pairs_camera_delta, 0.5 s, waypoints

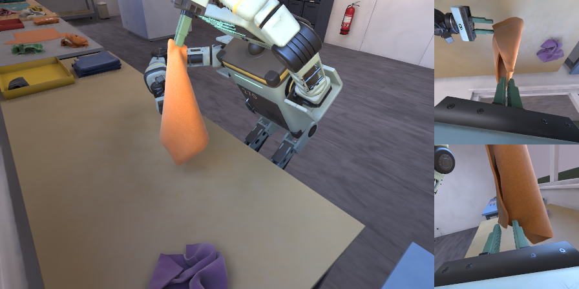R -116 -103 852, 52 53 -68, -86 31 -41, 25. L -99 -268 642, -36 87 34, 39 47 -79, 6. Base. Camera 626, 0 -79 -61

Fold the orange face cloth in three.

R: position x=+9 y=+6 z=-11 rotation rx=+0.0 ry=+0.1 rz=+0.1 | L: position x=+0 y=+0 z=+0 rotation rx=+0.0 ry=+0.1 rz=+0.1 grip=-1 | base forward=+0 left=+0 turn_left=+0.0
